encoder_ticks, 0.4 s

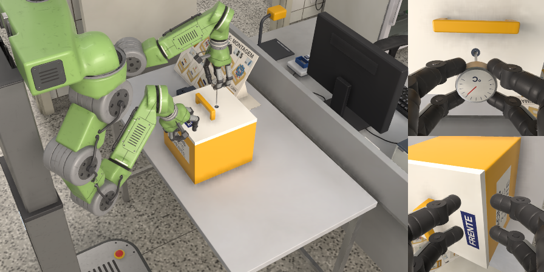R joints -25 -46 48 121 36 -111 -118, 383 -57 270, 49 23 -84, -87 7 -49, 28, tips 18 -22 147, 18 22 146, -18 22 146, -18 -22 147. L joints -18 16 64 37 110 160 36, 565 45 324, 0 0 -100, 2 100 0, 19, tips 19 18 145, 18 -17 146, -18 -18 146, -18 19 146. Torso joints 799. Base. Camera -187 -1109 1355, 38 62 -68, 86 -51 1
1762,1528,2595,3430,2456,786,705,28,18,-22,147,18,22,146,-18,22,146,-18,-22,147,1848,2231,2773,2473,3295,3866,2460,19,19,18,145,18,-17,146,-18,-18,146,-18,19,146,799,0,0,2048

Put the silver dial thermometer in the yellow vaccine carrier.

1761,1528,2595,3430,2455,785,705,28,18,-22,147,18,22,146,-18,22,146,-18,-22,146,1847,2222,2761,2496,3304,3855,2466,4,19,11,143,18,-8,142,-18,-8,142,-18,9,142,799,0,0,2048
